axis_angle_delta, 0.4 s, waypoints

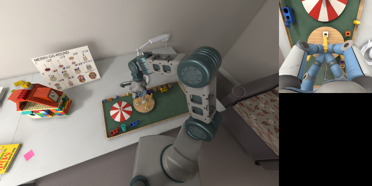R 425 240 909, -1 -1 -100, 95 -32 0, 7, tips 0 -17 156, 17 0 156, 0 9 155, -11 0 155. Base. Head 8 55. Camera 12 174 1526, 57 8 -82, 14 -99 0

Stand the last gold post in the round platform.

position: 0.0 0.0 -0.8; rotation: 0.70 -0.57 -0.42 1.0; gripper: 0.0; thumb: 0.0 0.5 -0.3; index: -0.9 0.0 -0.4; middle: 0.0 -0.7 -0.4; ring: 0.8 0.0 -0.4
head: -0.3 -0.1
